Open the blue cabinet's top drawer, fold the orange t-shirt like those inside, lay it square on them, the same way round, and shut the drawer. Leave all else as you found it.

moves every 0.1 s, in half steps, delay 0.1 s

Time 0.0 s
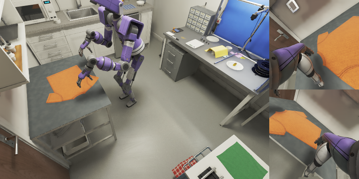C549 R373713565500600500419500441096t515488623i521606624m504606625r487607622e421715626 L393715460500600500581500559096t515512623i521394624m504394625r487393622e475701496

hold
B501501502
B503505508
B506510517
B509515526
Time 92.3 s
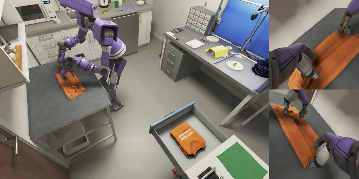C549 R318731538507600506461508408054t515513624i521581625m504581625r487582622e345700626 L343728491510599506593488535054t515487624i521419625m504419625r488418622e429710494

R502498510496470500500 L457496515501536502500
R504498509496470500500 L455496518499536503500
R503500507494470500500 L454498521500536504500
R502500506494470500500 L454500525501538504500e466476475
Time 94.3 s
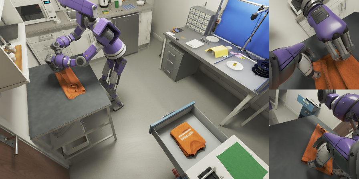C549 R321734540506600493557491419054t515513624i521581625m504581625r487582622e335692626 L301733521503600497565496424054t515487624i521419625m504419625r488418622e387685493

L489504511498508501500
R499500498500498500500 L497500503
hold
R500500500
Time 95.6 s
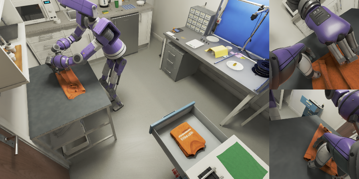C549 R321741539505600493561491421054t515513624i521581625m504581625r487582622e336694624 L300741523503600496561495421054t515487624i521419625m504419625r488418622e382680496

R500512500 L500512500e498498501
hold
hold
hold
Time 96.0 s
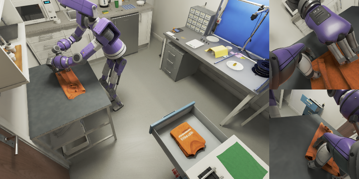C549 R321743539505600493561492421054t515513624i521581625m504581625r487582622e336695623 L300743523503600496561495421054t515488624i521419625m504419625r488418622e382680496

R502504499t500504500i500497500m500498500r500497500 L499504498t500496500i500503500m500503500r500503500
Rt500506500i500495500m500496500r500495500 L501504497501500502500t500494500i500505500m500505500r500505500
R503504497i500495500m500496500r500495500 L502504495t500494500r500505500e504498488
R504504494i500495500m500496500r500495500 L504504494t500495500i500505500m500505500r500505500e503494486
R504504494499500498500t500505500i500495500m500496500r500495500 L504504494i500505500m500505500r500505500e502494488
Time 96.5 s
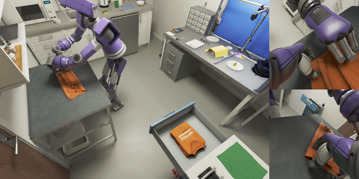C549 R321743539505600493561492421048t515514624i521577625m504578625r487577622e336695623 L300743522502600497561496421046t515484625i521422625m504423625r488423622e382680495

R504504494t500505500i500495500m500496500r500495500 L504504494t500496500i500505500m500505500r500505500e503496490
R504504494i500495500m500496500r500495500 L503504492499500498500t500496500i500505500m500505500r500505500e501496491
R505504496497500499500t500505500i500494500m500496500r500495500 L505504491t500496500i500505500m500505500r500505500e501496491
R505504496497500497500t500505500i500494500m500496501r500495500 L506504493497500499500t500496500i500505500m500505500r500505500e501494491
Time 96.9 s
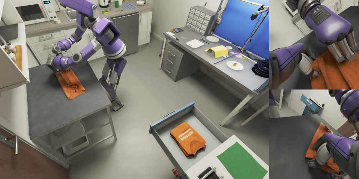C549 R322743538505600493561492421041t515516624i521571626m504573625r487571622e336695622 L300743522503600496561495421036t515479624i521427626m504430625r488429622e382679493

R506504493t500506500i500494500m500496501r500495500 L506504493497500499500t500496500i500506500m500505500r500505500e499494492
R506504493t500506500i500494500m500495500r500495500 L504504494499500496500t500496500i500506500m500505500r500505500e498494494
R504504494497500499500t500507500i500494500m500494500r500495500 L503504492497500497500t500496500i500506500m500505500r500505500e497494493
R504504494497500497500t500507500i500493500m500494500r500495500 L505504491497500497500t500496500i500506500m500505500r500505500e499492492
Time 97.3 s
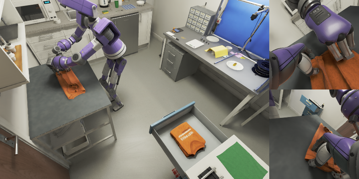C549 R323743537506600492561490421033t515518625i521564626m504567625r487564622e336695622 L301743521504600495561494421025t515474624i521432626m504436625r488436622e382677491

R506504493t500507500i500493500m500495500r500495500 L505504491497500497500t500495500i500507500m500505500r500505500e500492494
R506504493497500497500t500508499i500493499m500494499r500495500 L505504491497500497500t500495500i500507500m500505500r500505500e498492494
R504504494497500497500t501508499i500492499m500494499r500495500 L505504491497500497500t500496500i500507499m500505500r500505500e498490494
R504504494497500497500t501508499i500493499m500495500r500495500 L505504491495500498500t500495500i500508499m500505500r500505500e496492495
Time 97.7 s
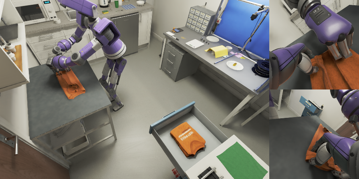C549 R324743536507599490561488421020t514523625i521556626m504560625r487558622e337696622 L302743519505600493561491421013t515469624i521439626m504442625r488442622e382675489

R505504496497500497500t501506500i500494499m500496500r500495500 L504504494495500498500t500496500i500507500m500505500r500505500e497492497
R503502497497500497500t500505500i500494499m500496500r500495500 L503502497497500497500t500496500i500505500m500505500r500505500e496494500
R503502497496500495500t500506500i500495499m500495500r500494500 L501504497t500495500i500506500m500506500r500505500e498498501
R505504496t500508500m500495500r500494500 Lt500494500i500507499m500506500r500506500
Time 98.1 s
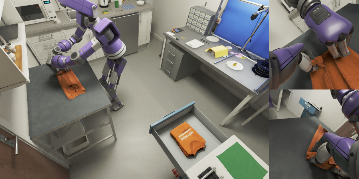C549 R324743535509599488561485422010t514528625i521550626m504554625r487552622e337696621 L303743518507599490561488422004t515465625i521446626m504447626r488448622e381673488

R505504496497500497500t501508500m500495500 Lt500498499i500507498m500506499
R503504497t501505499m500495500 L501504497t502481493i498512495m501507496
Rt502514497i499494498m500497499 Lt504465484i497519491m501512493
Rt503530490i498486494m501493496 Lt506453476i497524488m502515492
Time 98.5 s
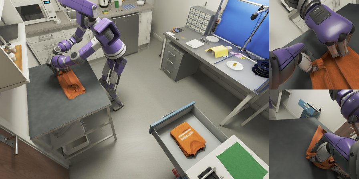C549 R325743534510598486560483422006t514529626i521549625m504550626r487548622e338697621 L303743519507599490561488421002t514467625i521450625m504450626r488453622e381673489

Rt505542480i497478488m501489493 Li497524487
Rt506545477i496476487m501487493 Lm504514492
hold
hold
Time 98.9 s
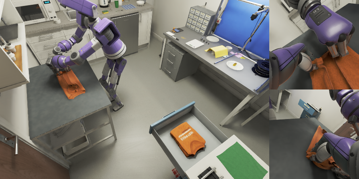C549 R325743534511598486560483422002t515532625i521548625m504550626r487548622e338697621 L303743518507599490561488422000t515464625i522448626m503450627r488453622e381673488

Rm501486492
Rt506545477
R502498499 L501496497503500501500
R502490499503500501500 L501486497
R503478497505500502500 L501474497503500503500t506457476
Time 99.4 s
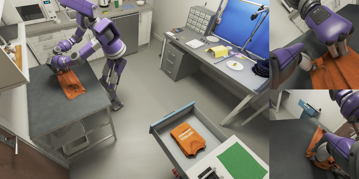C549 R325742534511598486560483422002t515533625i522548625m504551626r487548622e338697621 L303743518507599491561489421000t515464625i522448626m503449627r488453622e381673488

R504468494506500504500 L502464495507500506500
R505458491507500506500 L506458489509500507500
R510452487507500506500 L511454485509500507500
R513448480507500506500 L515450479511500506500
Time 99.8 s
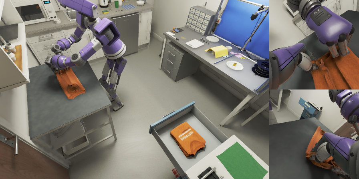C549 R326734532507599491561489421002t515533625i522548625m504551626r487548622e335695620 L304734517502600496561495421000t515464625i522448626m503449627r488453622e385672482

R518452475509500505500 L516452476511500506500
R512468482 L512468482
L504490494503500501500
R500500500500500500500
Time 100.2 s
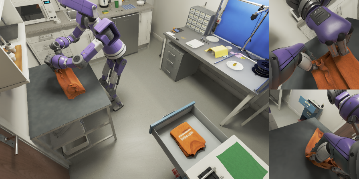C549 R329726529504600495561494421002t515533625i522548625m504550626r487548622e332693616 L307726513498600501561502421000t515464625i522448626m503449627r488453622e390671474

hold
R500500500 L500500500
hold
hold
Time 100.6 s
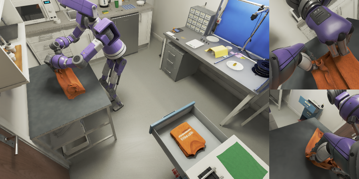C549 R329726529503600495561494421002t515533625i522548625m504551626r487548622e332693616 L306726513499600502561502421000t515464625i522448626m503449627r488453622e390671474

hold
R512478482505500502500 L514478481506500504500e520492475
R527458461509500505500 L527456461510500509500e543490452
R537452448510500509500 L535452447513500510500e554494448
R540456445510500509500 L540458445515500509500e559498453
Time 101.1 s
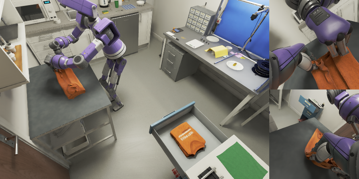C549 R331722525502600498561497421002t515533625i522548625m504550626r487548622e330693611 L309722510495600505561507421000t515464625i522448626m503449627r488453622e395670469

R542460444509500507500 L541462442512500508500
R545468441509500507500 L544468439512500508500
R549476435509500507500 L550478432514500507500
R550480432509500507500 L550482430513502510500
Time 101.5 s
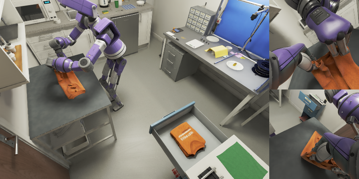C549 R340713513495600506561507421002t515532625i522548625m504550626r487548622e328691595 L318713497488598514560519422000t515463625i522448626m503449627r488453622e408669459

R551486430509500507500 L551488430513502510500
R551494430509500507500i496477487 L551496430512500508500
R551502430509500507500e511472416 L551504430514500507500e554506485
R551508430509500507500e511468420 L551510430514500507500e549506489
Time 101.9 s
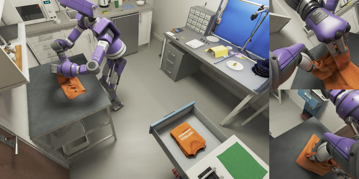C549 R351710498490599513560517422002t515532625i522548625m504550626r487547622e330689575 L329710483481595523558530424000t515463625i522448626m503449627r488453622e422672454

R548516433510500509500 L550518430512500508500e543510495
R549522435507500508500 L548524433512500508500e535512501
R545526441507500508500 L543528440512500508500e523514504
R539532448507500508500e526470442 L537534448512500508500e513514506
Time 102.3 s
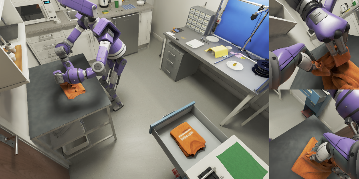C549 R362713484484597521559526424001t515533625i521548625m504550626r487547622e336683558 L340713468475591532556541428000t515463625i522448626m503449627r488453622e432673453

R536536451507500506500e516458448 L534538452510500509500
R528536458507500506500e516458455 L530536458509500507500
R523536467506500504500e521468461 L523536467509500505500
R519532473503500503500e521476468 L519534473509500505500t506458477
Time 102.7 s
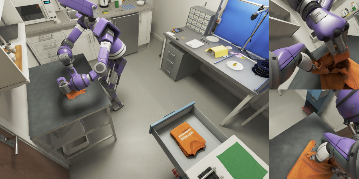C549 R369721473479594527557535426001t515533625i521548625m504550626r487547622e341675546 L347721458469586540553550432000t515463625i522448626m503449627r488453622e434677455

R515530479503500503500e519478473 L515530479506500504500
R510526483503500503500e516482476 L511526485504500505500
R507514491e509490485 L505516491
L501506497
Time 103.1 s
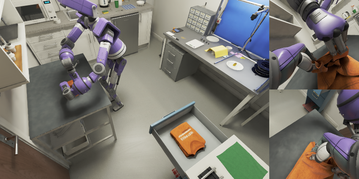C549 R373727468476592531556539427001t515533625i521548625m504550626r487547622e346670540 L351727453465583544550556434000t515463625i522447626m503449627r488453622e430679457

R498498501500500500500 L500500500499500498500
R498500501 L500500500
hold
hold
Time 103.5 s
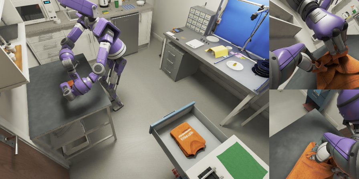C549 R373728468476592531557539427001t515533625i521548625m504550626r487547622e346670539 L351728453466583544551556434000t515463625i522447626m503449627r488453622e429679457

hold
R504514494501500502500e511494489 L503512492
R509526485503500503500e522488480 L509526485497500499500
R512532482e530494479 L511532485497500497500
R511532485503500501500 L510532487496500495500
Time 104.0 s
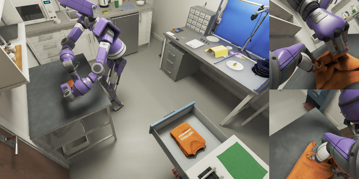C549 R374730467475591532556540428001t515532625i521548625m504550626r487547622e349668537 L352731451466583544551555434000t515463625i522447626m503449627r488453622e428679457

R509528490501500502500 L506526489496500495500
R506520493 L506522493495500498500
R504512494
L501504497
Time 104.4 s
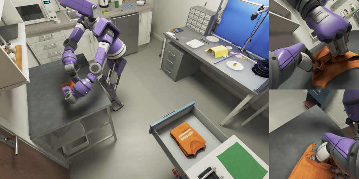C549 R376736464474591533556542428001t515532625i521548625m504550626r487547622e355669534 L354737449468585541552552432000t515463625i522448626m503449627r488453622e424680459

R500500500 L499500498499500498500
hold
L500500500
hold
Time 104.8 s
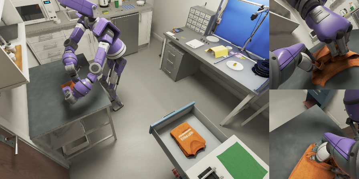C549 R376737464474591533556541428001t515532625i521548625m504550626r487547622e355669534 L354737448469586540553551432000t515463625i522448626m503449627r488453622e423679459

hold
R500502500497500497500t505544478 L502500499496500495500t506459478i496526487
R501502497491500493500t503532487i498488494m500496497r499507501 L501500497490500491500t504472487i498515493m502506495r499493501
R501500497487500488500t501506497i500510500m499513500r499521502 L501500497485500489500t501498497i499493499m501489498r499479502
R502498499483500485500t500486499i500523501m500524500r498529501 L503498497482500488500t500518500i499479500m501479499r499470501
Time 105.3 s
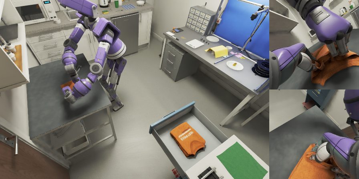C549 R376737464477593530557538427002t515533625i522548625m504550626r487549622e353671535 L354737448472588537554547430000t515463625i523447626m503448627r487452622e425679458

R503500497481500486500t500480500i499526500m500521500r501518499 L504498494480500487500t500523500i499479500m500482499r500480500
R503502497481500486500t500480500i499521499m500516499r502508498 L504498494479500485500t500522501i499481499m500484499r501492498
R503500497481500484500t500492500i499509499m500506499r502504498e470512527 L504498494481500484500t500508500i499492499m500493499r501497498
R503500497479500485500t500499500i500502500m500502500e468506528 L504498494481500484500i499498499
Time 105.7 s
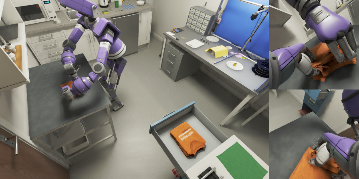C549 R377737462487598517560522423042t515518624i521575625m504575625r487574622e347675541 L355737446481595524558530424041t515482624i522426626m504426625r487425623e431677455

R502500495479500485500 L504500494479500485500
R503500497481500484500 L506500493479500485500t500499500
R503500497481500484500i500499500 L504500494481500484500
R503500497481500486500e484514524 L504498494481500486500
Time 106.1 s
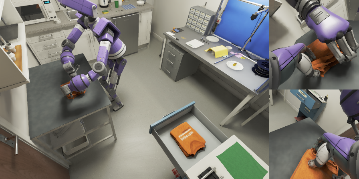C549 R378737461498600502561502421046t515516624i521577625m504577625r488577621e342678548 L357737445493599508561511421045t515484624i521423625m504423625r487423621e433673453

R504500494484500487500 L505500496481500486500
R506500493486500486500e490508513 L505500496481500486500
R506500493487500488500e496508510 L502500495484500487500
R502502495489500494500 L502500495487500490500
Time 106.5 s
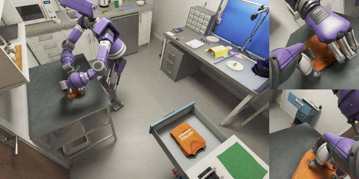C549 R380737459509599489561486422045t515517624i521577625m504577625r488577621e339681552 L358737443504600494561493421045t515483624i521423625m504423625r487423621e433670451

R503500497494500496500 L501500497491500495500
hold
hold
hold
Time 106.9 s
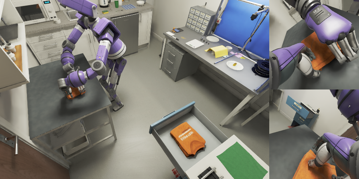C549 R380737458512598484560480423045t515517624i521577625m504577625r488577621e339682553 L359737442509599488560485422045t515483624i521423625m504423625r487423621e433669451

hold
R500494500t500498500i500503500m500503500r500503500 L500494500t500502500i500497500m500498500r500497500
R500486500 L502486499
R500476500i500502500m500502500 L500474500t500502500e505484491
R498470501500502500500 L500470500e505482491
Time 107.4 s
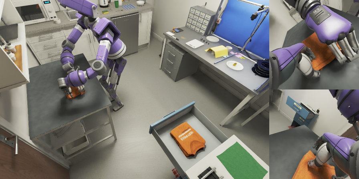C549 R380735458512598484560480423049t515515624i521579625m504579625r488580621e339681553 L359735442509599488561485422048t515485624i521421625m504421625r487420621e433669451

R494478507499506498500 L497478499502498499500
R493488514501510497500 L497488497502496499500
R490494519501514497500 L497494497502496499500
R489492522501518497500 L495492498502496499500
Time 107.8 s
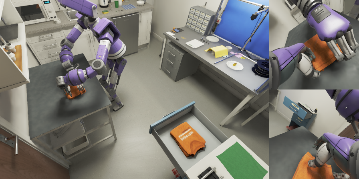C549 R379731460512598484556480419050t515515624i521579625m504579625r488580621e336680555 L358731442509599489562485423049t515485624i521421625m504421625r487420621e434666450

R488492524500520496500 L495492498504494499500
R486490525500520496500 L493492499504494499500
R485490528500522496500 L492490497503494501500
R483490528500524496500 L490490497503492501500
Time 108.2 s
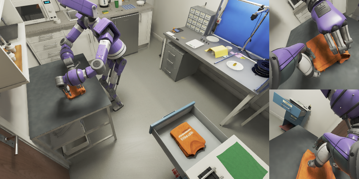C549 R376729466512598482542479412050t515515624i521579625m504579625r488580621e332682562 L357729441511599491565487425049t515485624i521421625m504421625r487420621e432666450

R483492528502524495500 L490490497504492499500
R482492529501526493500 L491490499504492499500
R480492530501526493500 L491490499502492499500
R478490531502528495500 L489490500504490499500
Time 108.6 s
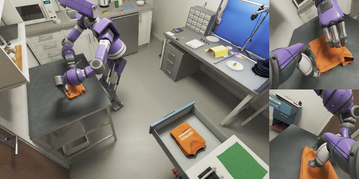C549 R372727472513597480523478405050t515515624i521579625m504579625r488580621e330686571 L355727441511599495569488429049t515485624i521421625m504421625r487420621e431665450

R480490530502530495500 L487490501504490500500
R478490531502532495500e504520537 L487490501504490500500
R478490531501532493500e505518535 L486490503504490499500
R475490529501534493500e509520533 L485490506504490499500
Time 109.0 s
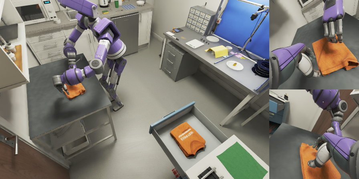C549 R368724478513597479500479402050t515515624i521579625m504579625r488580621e331691580 L352725441512599498574490434049t515485624i521421625m504421625r487420621e430665450

R474492528501534493500e513520532 L485492506504490499500
R474492526502534495500e513518527 L485492506504490500500
R476492525502534495500 L483492507504490500500
R474494526501536493500 L482492509504490499500
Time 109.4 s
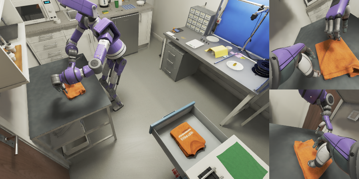C549 R362722484512596476474480406050t515515624i521579625m504579625r488580621e333695587 L349723443513599503579492440049t515485624i521421625m504421625r487420621e428664450

R473494524501536493500 L483492511504490499500
R475496523502534495500 L484494513506490498500
R474496521501536493500 L482496514506488500500
R473494518501536493500 L480496515504488500500
